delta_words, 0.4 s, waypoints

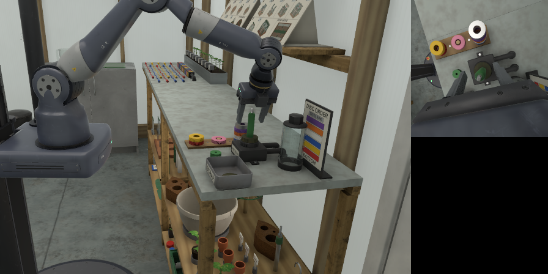R 151 308 1012, -10 93 36, 97 0 24, 63. Base. Camera 434, 1 35 94, 100 -4 0

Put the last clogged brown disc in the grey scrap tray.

R right 5 down 48 near 9 tipaway 0 B500499500
